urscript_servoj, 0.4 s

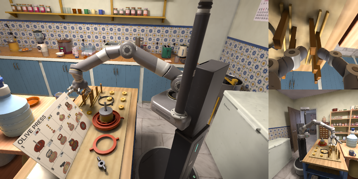R joints -34 58 15 62 -60 68 -11, 688 432 138, 37 -16 -92, 55 83 7, 18, tips 0 -24 175, 30 123 158, 0 18 177, -30 123 158. Torso joints 809. Base. Camera -355 738 758, 66 -56 -49, -63 -77 3
servoj([-0.5984, 1.0179, 0.2673, 1.0792, -1.0536, 1.1796, -0.1871])
rq_move(225)
set_thumb([0.000, -0.024, 0.175])
set_index([0.030, 0.123, 0.158])
set_middle([0.000, 0.018, 0.177])
set_ring([-0.030, 0.123, 0.158])
set_torso([0.809])
set_base([0.000, 0.000, 0.0000])

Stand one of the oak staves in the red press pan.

servoj([-0.6011, 1.0339, 0.2633, 1.0861, -1.0547, 1.1549, -0.1639])
rq_move(243)
set_thumb([0.000, -0.017, 0.176])
set_index([0.030, 0.124, 0.157])
set_middle([0.000, 0.012, 0.178])
set_ring([-0.030, 0.124, 0.157])
set_base([0.000, 0.000, -0.0003])
